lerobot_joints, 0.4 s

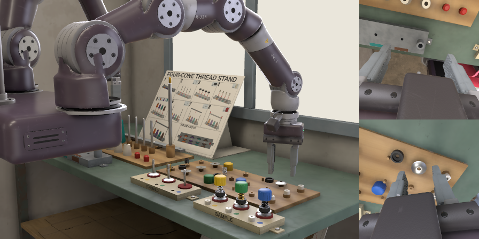R joints 6 64 9 61 1 45 -36, 578 -238 55, -1 1 -100, 50 -87 -1, 45. L joints 20 16 25 104 0 34 -20, 396 311 190, 0 0 -100, 0 -100 0, 94. Torso joints 745. Base. Camera -360 -944 385, 63 75 -17, 76 -64 -1
{"right_j1.pos": 5.7, "right_j2.pos": 64.5, "right_j3.pos": 9.3, "right_j4.pos": 61.5, "right_j5.pos": 0.6, "right_j6.pos": 45.2, "right_j7.pos": -36.2, "right_grip.pos": 48, "left_j1.pos": 20.0, "left_j2.pos": 15.7, "left_j3.pos": 25.4, "left_j4.pos": 104.5, "left_j5.pos": 0.0, "left_j6.pos": 34.5, "left_j7.pos": -20.0, "left_grip.pos": 100, "t1.pos": 744.7, "forward.pos": 0.0, "left.pos": 0.0, "turn_left.pos": 0.0}

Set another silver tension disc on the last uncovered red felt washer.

{"right_j1.pos": 5.6, "right_j2.pos": 66.8, "right_j3.pos": 9.6, "right_j4.pos": 60.1, "right_j5.pos": 0.6, "right_j6.pos": 44.0, "right_j7.pos": -36.1, "right_grip.pos": 48, "left_j1.pos": 20.0, "left_j2.pos": 15.7, "left_j3.pos": 25.3, "left_j4.pos": 104.4, "left_j5.pos": 0.0, "left_j6.pos": 34.5, "left_j7.pos": -20.0, "left_grip.pos": 100, "t1.pos": 744.7, "forward.pos": 0.1, "left.pos": 0.0, "turn_left.pos": 0.0}
